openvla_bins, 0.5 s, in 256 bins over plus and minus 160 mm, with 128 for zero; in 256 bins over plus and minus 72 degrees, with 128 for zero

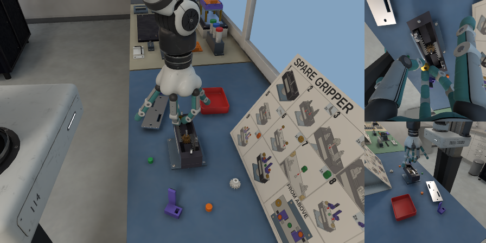R -8 -13 649, 0 77 64, 38 59 -71, 13, tips 0 -14 146, 95 -31 143, 9 12 146, -8 11 147, -99 -32 140. Camera 548, 0 -77 -64

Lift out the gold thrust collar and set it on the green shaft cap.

78 163 135 127 64 74 0 128 128 128 128 128 128 128 128 128 128 128 128 128 128 128
